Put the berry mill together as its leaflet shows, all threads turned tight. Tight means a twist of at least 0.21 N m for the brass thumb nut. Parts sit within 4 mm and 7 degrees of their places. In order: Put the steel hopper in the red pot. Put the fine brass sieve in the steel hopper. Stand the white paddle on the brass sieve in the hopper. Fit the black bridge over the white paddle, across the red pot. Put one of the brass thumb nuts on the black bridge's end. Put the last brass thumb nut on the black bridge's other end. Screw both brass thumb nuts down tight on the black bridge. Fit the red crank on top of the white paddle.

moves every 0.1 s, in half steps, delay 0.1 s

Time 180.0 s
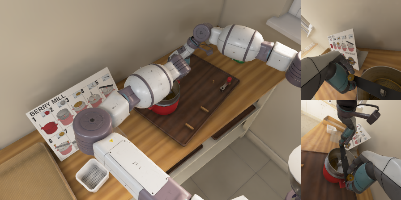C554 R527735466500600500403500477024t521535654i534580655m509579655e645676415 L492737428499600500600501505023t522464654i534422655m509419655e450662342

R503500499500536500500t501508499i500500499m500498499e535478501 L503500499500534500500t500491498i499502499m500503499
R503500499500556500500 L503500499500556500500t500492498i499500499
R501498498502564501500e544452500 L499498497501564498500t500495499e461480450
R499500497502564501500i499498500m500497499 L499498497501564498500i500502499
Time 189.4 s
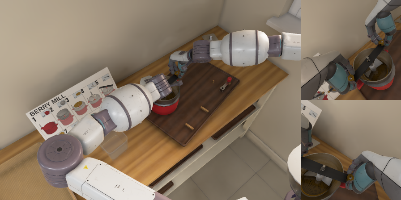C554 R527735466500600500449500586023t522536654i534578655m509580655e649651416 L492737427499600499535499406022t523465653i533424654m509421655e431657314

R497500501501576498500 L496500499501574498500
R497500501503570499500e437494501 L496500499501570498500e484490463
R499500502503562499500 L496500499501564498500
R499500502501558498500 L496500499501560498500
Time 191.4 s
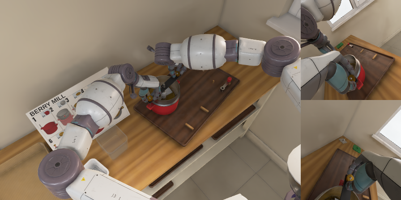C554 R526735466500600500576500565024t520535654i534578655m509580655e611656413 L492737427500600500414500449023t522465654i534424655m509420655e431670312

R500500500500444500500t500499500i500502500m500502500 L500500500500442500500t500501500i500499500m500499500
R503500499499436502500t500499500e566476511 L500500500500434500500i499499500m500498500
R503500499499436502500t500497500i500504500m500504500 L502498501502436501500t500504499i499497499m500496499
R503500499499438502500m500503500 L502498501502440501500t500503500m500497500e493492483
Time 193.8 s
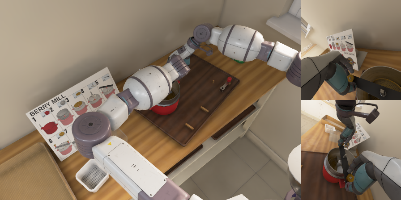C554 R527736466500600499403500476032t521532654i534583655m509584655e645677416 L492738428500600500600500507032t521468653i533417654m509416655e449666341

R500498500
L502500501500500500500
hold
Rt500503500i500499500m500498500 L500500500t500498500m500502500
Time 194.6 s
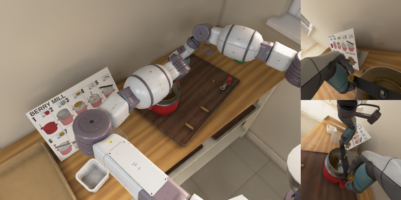C554 R527736466500600500403500476024t521536654i534580655m509580655e645676416 L492737428500600500600500507025t521465654i533419655m509419655e450664342

R500500500502506501500t500505498i500498499m500498498 L500500500500506500500i500506500m500500499
R500500500502512501500t501509497i499498499m500496498 L500500500500514500500i500503500
R500500500500532500500t501507498i499500499m500497499e529476501 L502500501500532500500t500493499i500501499m500505499
R500500500500554500500 L503500499500552500500
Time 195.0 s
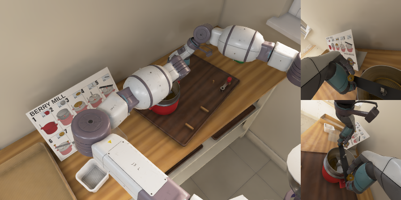C554 R527736466500600500401500489023t521536653i534578655m509579654e648674416 L492737428499600500600500494023t522465654i534423655m509419655e448662340

R501498498502564501500 L501498498501562498500t500494499i500501499e463482452
R499500497502562501500t500507498i500497499 L499498497501564498500i500502499m499505498
R498498499500560500500e517444499 L499498497503560499500t499494498
R498498499500558500500t501507498e504432499 L498500499503558499500m500505498
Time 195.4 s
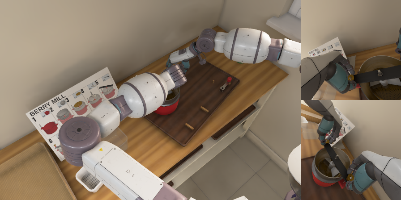C554 R527736466500600500406501534023t521536653i534578654m509580655e655664416 L492737428500600500587500450022t523464654i534424654m509420655e440659330

R498498499502558501500 L498498499501558498500t498493498m500505498
R498498499502560501500 L498498499501560498500e467492445
R500498500500562500500 L498498499503560499500
R499498502501562498500e472478502 L496498499503562499500
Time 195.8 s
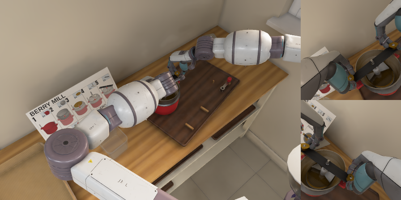C554 R527736466500600499430500571023t521537653i534578654m510580655e653655416 L493737427499600499556500417022t523464653i534424654m509421655e434658319

R497498501501566498500 L496498499501566498500
R496498501503574499500 L496498499501572498500e475492446
R497498501503578499500 L496500499501576498500
R497498501501572498500e435494500 L496500499501572498500
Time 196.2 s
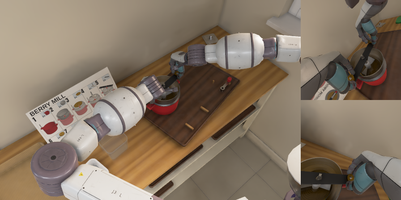C554 R527736466499600500469500595023t521536653i534578654m509580655e647653416 L493737427499600499514500401022t523464653i534424654m509421655e430657311

R497498501501564498500t502507499 L496500501499564497500
R497498501501560498500 L496500501499558497500
R500502500501558498500e438502497 L497500501501556498500
R500500500499556497500 L497500501501556498500
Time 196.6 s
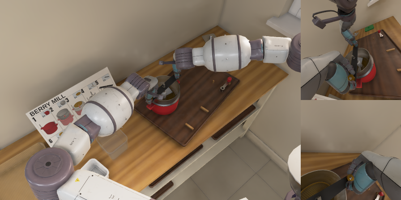C554 R526735466499600500521500598023t521536653i534578654m509579655e631653416 L492738427499600500462499408021t523464653i534424654m509421655e428656306

R497500501499556496500 L497498501499556497500
R497502501499558496500 L497498501499556497500e503546511
R499500502501558498500e436514490 L497500501499558497500e505562516
R500500500499562497500 L497500501499560497500t497493498
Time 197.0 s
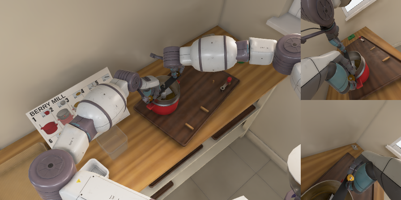C554 R526735466500600501559500580023t521536653i534578654m509579655e619656414 L492738426499600500427500432021t523464653i534424654m509421655e429665308

R500500500499554497500 L499498502499554497500
R500504500498530499500t503508498i499499500m499496498 L499500502499530497500
hold
L501498503
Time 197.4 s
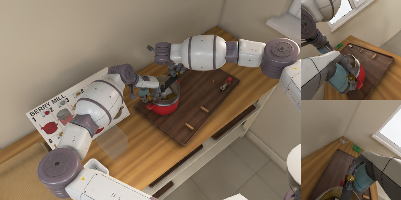C554 R526735467500600501578500563022t521537653i534577654m509579655e612659413 L492738426500600501413501452021t522464653i534424654m509421655e431669312

R501504498
Rt501505499i500499500m500498499
Rt500504500 Lt498494499m500504499
R500504500498498499500t500502500i500499500m500499500 L499498502500498500500t499497500i500501500m500502500
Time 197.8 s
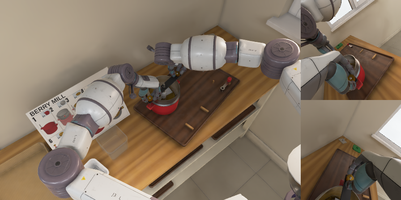C554 R526735466500600500577500563022t523537653i534578655m509579654e612659413 L492738427500600500413500451022t522464653i534424654m509421655e431669312

R500504500498492499500t500500499i499500500m500499500 L499498502500492500500t500501500i500499500m500499500
R500504500500472500500t500500499i500501500m500501500e525486506 L499500502500472500500
R500504500500450500500t500499500 L499500502500450500500i500499500
R503500499498440499500t500499500i500501500m500501500 L500498500500440500500t500501500i500499500m500499500e486464470
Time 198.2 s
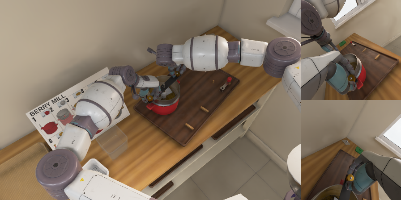C554 R526736466500600500567499574024t523535653i533579655m509580654e614658413 L492738427500600500421500439025t522466654i534422654m509420655e430668311

R503500499497438501500t500498500i500503500m500502500 L503498499500438500500t500502500i500498500m500497500
R502500501499438502500t500497500m500503500e565484508 L502498501502440501500t500503500i500497500m500496500
R503502499499440502500t500498500 L502502501500440500500t500502500i500497500e495492488
R501500498499440502500m500501500 L500500500500440500500t500500499i500497500
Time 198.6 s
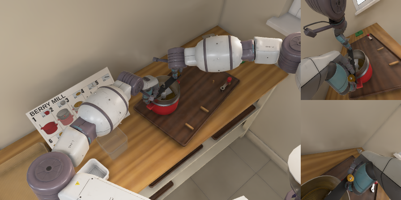C554 R526736466501600500528499596030t523533653i533582655m509583655e626654415 L492737427500600500456500410030t522468653i534420654m509417655e428661306

R500500500497438501500i500501500 L498502499499438502500t500499500
R500500500497436501500t499500500e565496502 L499500502501436503500i499498500
R502500501499432502500i500501500 L501500503501432503500
R502500501499426504500i500501500e566500498 L502500501500426500500
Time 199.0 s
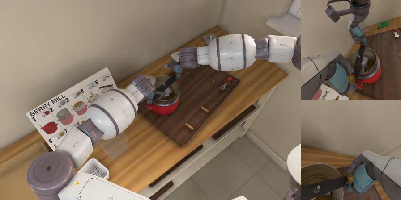C554 R526736466502600501475500597031t522532653i533583655m509584655e643653416 L492737427501600500508500400031t522468653i534417654m509416655e428662307

R502500501497422503500e556490495 L501500503500422500500
R502498501497424501500 L501500503499424502500
R501498503499434504500e534506498 L502502501499434504500
R501502503497440503500 L500504500497440503500e530504558
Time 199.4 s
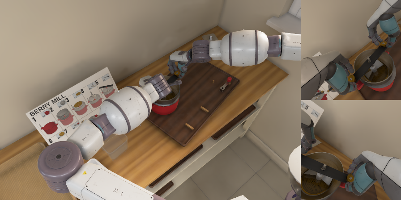C554 R527736466501600501428500570031t522532653i533583655m509584655e652652415 L492737427501600501558500419031t522468653i533416655m509416655e433664317

R501498503497442501500 L500502500497442501500
R499496502499442502500 L500500500497442501500
R500502500497444501500 L501504498497444501500e535508555
R499502502497444501500e499578502 L502502501497444501500
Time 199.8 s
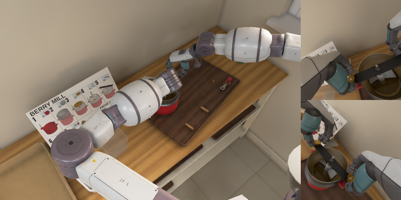C554 R527736466501600501406501534031t522532653i533583655m509584655e654658416 L492737428501600501587500450031t522468653i533416655m509416655e439665328

R499498502497442501500e487590500 L502502501496440501500
R502504501497436501500 L500504500496436501500e542504558
R499500502497438501500 L500500500496438501500e544478554
R498500499498454499500 L501500498496452501500e537464543
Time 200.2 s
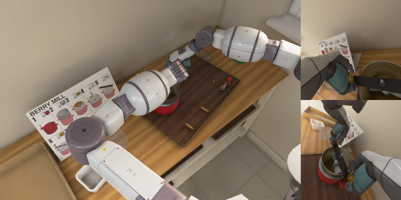C554 R527736466500600500401500489031t522532653i533583655m509584655e649673416 L492737428501600501600499494031t522468653i533416655m509416655e447665339

R498498499498472499500 L501500498497470501500e524468529
R501502498498486499500
R501500498500496500500
hold
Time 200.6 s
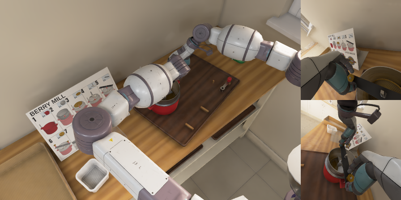C554 R527735466500600500403500475031t522532653i533583655m509584655e645675416 L492737428500600501600500507031t522468653i533416655m509416655e450661342

R500500500
hold
hold
hold
L501500498
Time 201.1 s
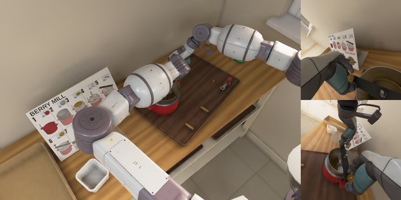C554 R527735466500600500403500476031t522532653i533583655m509584655e645675416 L492737428500600500600500507031t522468653i533416655m509416655e450661342

hold
hold
hold
Rt500503500i500497500m500497500 Lt500496500i500502500m500504500e501490503
R500500500500502500500t500505500i500495500m500495500 Lt500494500i500505500m500506500e503480503
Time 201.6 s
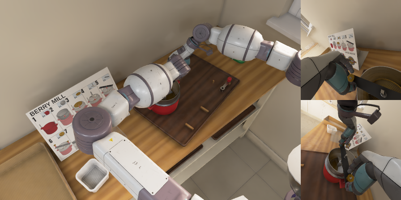C554 R527735466500600500403500476031t522532653i533583655m509583655e645675416 L492737428500600500600500507031t522468653i533416655m509416655e450660342

Ri500495500m500495500 L500498500500502500500m500506500
R500498500500502500500t499499500i500495500m500495500 L500498500500504500500t499500500i500505500m500501500e502480501
R500502500500508500500t500501500i500499500m500499500 L501502498498506499500i500505500m500501499e501482498
R500500500500516500500t500505499i500498499m500498499 L501500498500514500500t500498499i501500500m500503499
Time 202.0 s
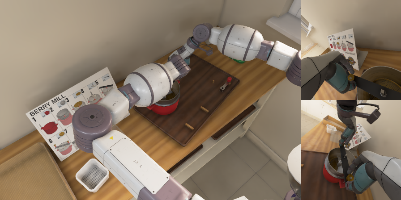C554 R527735466500600500403500477024t522535653i534579655m509579655e645675416 L492737428500600500600500505024t522464654i533421655m509420656e450657342

R502500501500536500500t501508498e534470500 L500500500500536500500t500493498i500500499m500504498
R503502499500556500500t501508498i500497499m500497498 L501500498500558500500i500500499
R501498498502564501500m500497499 L501496498500564500500t500494499i499501499m500503499e463484452
R499498497502564501500i499496499 L501498498503562499500m500504499e463498450
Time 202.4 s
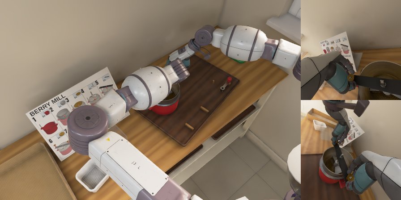C554 R527736466501600500400501503023t521536653i534579655m509579655e651669416 L492737427500600499598500480022t522464653i534421654m509420655e447654338

R498498499502560501500 L498498499503560499500i499502500
R498500499502558501500e509464499 L498500499501558498500t500494499i500503500
R499498497502560501500e504502499 L498498499501558498500
R499500497500562500500e502542501 L500498500503562499500t499493498
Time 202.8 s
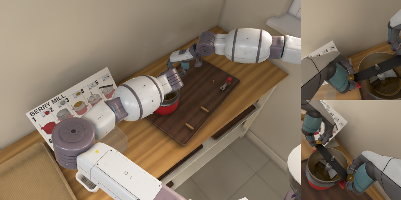C554 R527736466500600500414500551022t521536653i534578654m509579655e655660415 L492738427500600499576499435022t523464654i534422654m509421655e437653325

R498500499500564500500e492568499 L500500500503564499500
R496500499503574499500e475576498 L498500499501574498500
R497498501503584497500 L498498499501584498500
R497500501503582497500t503506499i499498500m500495498 L498500499501580498500
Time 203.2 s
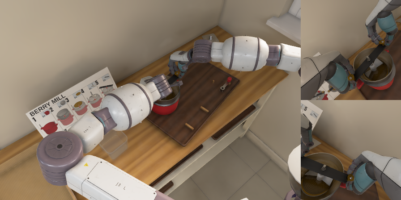C554 R527736466500600499444501583022t520536653i534577654m509580655e654671415 L492737427499600499540499408022t523464653i534422655m509421655e432653315

R497498501503574499500 L498498499501572496500e484492463
R500498500503568499500 L501500498499568496500
R502500501501562496500 L502500501501562498500
R500498500501558496500e433494499 L500500500501556498500t497494499
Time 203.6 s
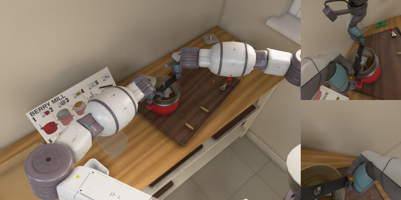C554 R526736466499600500502500600022t521536653i533577655m509580655e639675416 L492738427499600499479499402021t524463653i534421655m509421655e429652307

R500498500501544496500e448482500 L500498500501542498500
R500498500501522496500 L500498500501520498500
R501500498501506498500
hold
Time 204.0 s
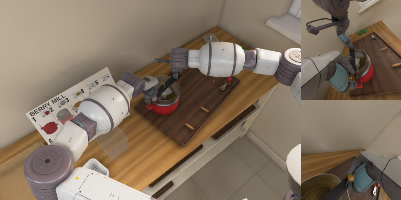C554 R526736466500600500527500596023t521536653i533577655m509580655e632673416 L492737427500600500457500410022t524463654i534422655m509420655e428652307

hold
R500500500500496500500t501503499i500499499m500497499 L500500500500498500500t498497499i500501499m500502499
R500500500500490500500t499500500i500499500m500500501 L500500500500490500500t501500500i500499500m500501500
R503500499500468500500t500499500i500501500m500501500e533492502 L500502500500472500500m500499500e497512495
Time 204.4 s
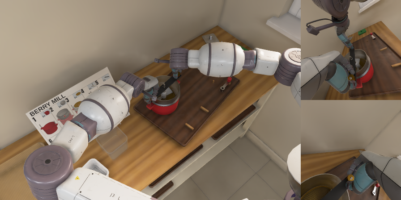C554 R526736466500600500526500597023t522536653i533577655m509580655e632673416 L492737427500600500457500410022t523464654i534422654m509420655e428653306

R503500499500444500500 L500502500500454500500t500501500i500499500e494536492
R503500499500432500500t500499500i500502500m500501499 L501502498502444501500i500499500m500499500e494554492
R503502499499420502500t500499500i500502500m500502500 L500500500502434501500t500501500i500498500m500499500e498572499
R503500499499408502500t500497500i500504500m500504500 L497498501504424501500t500504500i500495500m500496500e507564517
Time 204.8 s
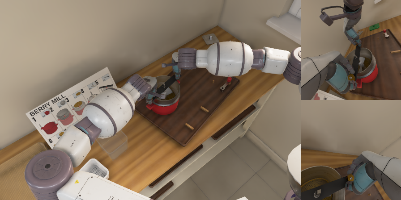C554 R526736466501600501491499600026t522534653i533579655m509581655e642672416 L492738426500600500486500401025t524465654i534421654m509418655e428659305

R504500501501412503500m500503500e569486495 L499500502504426501500
R504498501501422504500t500499500i500504500m500502500 L503498503503436503500m500498500
R504496501498428506500i500502500m500499500e537494495 L501498503501442503500t499501499
R504504501499434504500 L502504501501448503500m500501499
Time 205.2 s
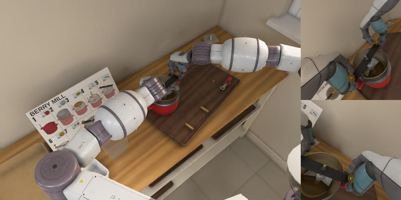C554 R527735466500600502429498570032t522532653i533583655m509585655e657669415 L492737427500600503542503409033t524469654i534416654m509415655e431669313

R501498503499436504500 L500502500501454504500t498499500
R501500503499438504500 L500500500499458504500i500501500
R501500503499438504500 L502500501499462502500
R502500501497438503500 L502500501499468502500e520500536
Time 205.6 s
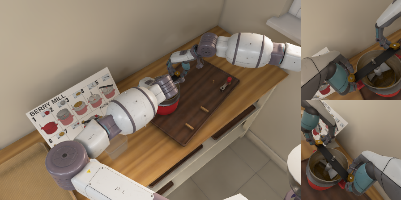C554 R527736466498600502405497530031t522532653i533584655m509584655e657674415 L492737427498600503570504429032t522468653i534416654m509416654e435671321

R502500501497440501500 L502502501499476502500
R499500502499454502500
R498500499499470502500e472510502
R498500499498486499500
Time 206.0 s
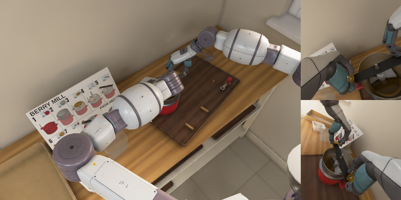C554 R528736466496600500400496494031t522532653i533584655m509584655e653679415 L492737428497600503579504439031t522468654i534417654m509416654e437671324

hold
hold
R502500501500500500500
hold
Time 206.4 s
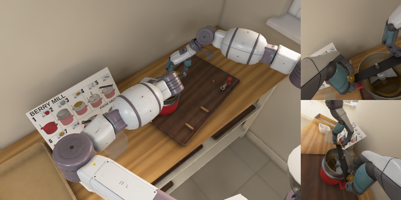C554 R527736466496600499401496488031t522532653i533584655m509584655e651679415 L492738427497600503579504439031t522468654i534417654m509416654e437671324

hold
Rt500501500i500499500m500498500 L500500500t500499500
Rt500504500i500496500m500495500 L502500501t500495500i500504500m500504500
R499500502500502500500t500505500i500495500m500494500 Lt500494500m500505500
Ri500495500m500494500 L501502503t499494500i500505500
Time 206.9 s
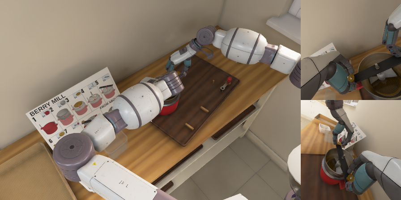C554 R527736466496600499401496488027t522534653i533581655m509581655e651679415 L492737427497600503579504439027t522466654i534419654m509418654e437671325

R502502501500504500500t500499500i500495500m500500499 L499502502500504500500t500500499i500505500m500505500
R500502500500510500500i500494500m500500499 L500500500500510500500i500505500m501500500
R500502500500516500500t500510497i500496498m499493497 L500500500500516500500i500505500m500499500
R502500501500522500500t502522494i499492497m499487496 L500500500500522500500t500487498i499503499m500504498
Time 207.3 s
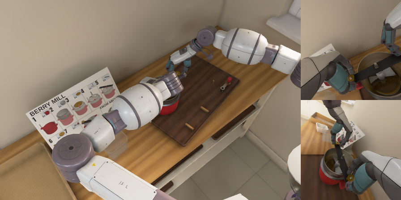C554 R527736466496600500400496495023t521535653i534577655m509579655e652679415 L492738428497600503575504434024t522466653i534424655m509420655e436671323

R502500501500526500500t503530490i498489495m499485494 L501500498500526500500t501477494i498507497m499510496
R500498500502526501500t502522494i498491497m500489496 L501500498500526500500t502470491i498511496m499513495
R500498500502526501500t502518495i498492498 L498500499500526500500t502472490i498513495m499514494e485492474
R499500502500526500500t504521493i498491497m499487495 L497498501500526500500
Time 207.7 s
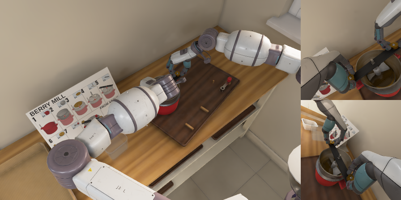C554 R527736466496600501401496515020t520537653i534576654m509579655e657676414 L493738427497600503561504421019t523461653i534424654m508421654e434670318

R499500502500526500500t505524492i498490496m499486494e512476502 L497498501501526498500t500474491
R501500503500524500500t506527491i498489496m499485494 L497498501501524498500m500513495
R501498503500520500500 L498498499502520501500
R499498502500514500500 L498498499502514501500t497474490
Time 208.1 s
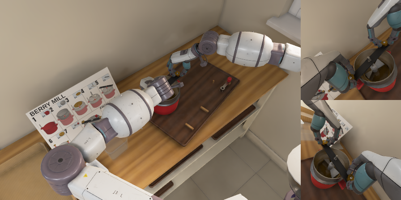C554 R527736466496600501405496531020t520537653i534576654m509579655e659672415 L492738427498600503547504412018t526461653i534423654m508422654e431669314

R501498503502510501500 L499498502500510500500
R502500501500498500500 L500500500500498500500t495474490
R500500500
hold
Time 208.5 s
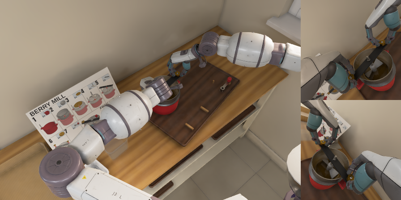C554 R527736466496600501405496532020t520538653i534576654m509579655e659672415 L492738427498600504546504411018t525461653i534423654m508422654e431670313

Lt495474491
hold
R500500500500502500500 L500500500500502500500
R500500500500508500500 L500500500500510500500t494474491
R500500500500514500500t507527491m499484493 L501500498500516500500
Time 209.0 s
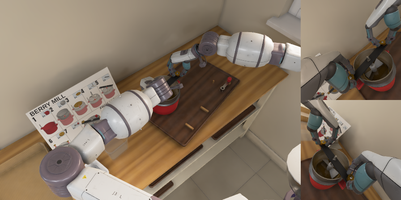C554 R527736466496600501406496534020t520538653i534576654m509579655e659672415 L492738427498600504544504410018t525462653i534424654m508422654e431670312

R500500500500518500500 L499500497500518500500
R499500502502518501500 L498500499501518498500
R499498502502518501500 L498500499501518498500t493474491
R500498500500518500500 L499500497500518500500
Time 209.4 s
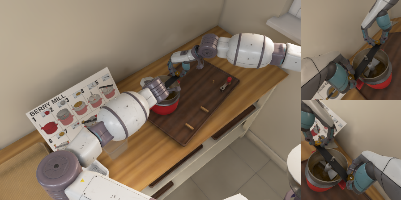C554 R527736466496600502410495544020t520538653i534576654m509578655e660671415 L492738427499600504534504406018t524461653i534423654m508422654e430670310

R499500502500518500500e497486501 L501500498500518500500
R499500502500518500500 L500500500500518500500
R500500500500514500500 L498500499500514500500
R500500500500496500500 L500500500500496500500
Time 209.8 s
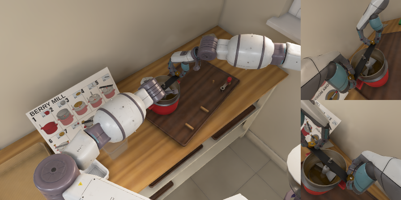C554 R527736466496600502417495555020t520537653i534575654m509579655e659669415 L492738427499600504521504402018t524461653i534423654m508421654e428669307

Lt492475491
Rt508527491
hold
hold
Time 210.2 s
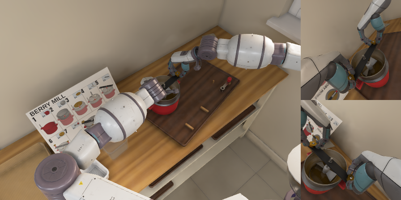C554 R527736466496600502415496552020t521537653i534576654m509578655e659669415 L492738427499600504526504403019t522461653i534424654m508421654e429670308

R500500500500508500500 Lt495483495i498508498m500509497
R500500500500516500500 Lt499496499i500502499m500502499
R500500500500518500500 Lt500501500i500499500m500499500
R500500500500518500500
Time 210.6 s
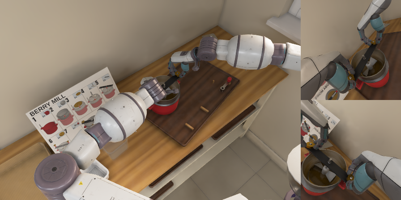C554 R527736466496600502418496557020t521537653i534575654m509579655e659669415 L492738427499600504525504403021t523462653i534423654m508420655e429670308

R500500500500496500500 L500500500500500500500m500499500
Lt499501500i500500499
Lt499503500i500497500m500496500
Lt499507500i500493500m501494500
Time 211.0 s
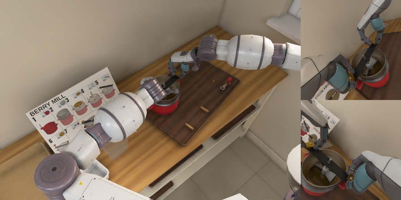C554 R527736466496600502418496557019t522537653i534575654m509578655e659669415 L492738427499600504525504403025t522465653i535421654m508418655e429670308

Lm501494500
Rt506523492i498491497m499486494 Lt499503500i499497500m501498500
Rt503510498i499496499m500494498 Lm500501500
Rt500499500i500501500m501500500 Lt500499500m500502500
Rm500501500
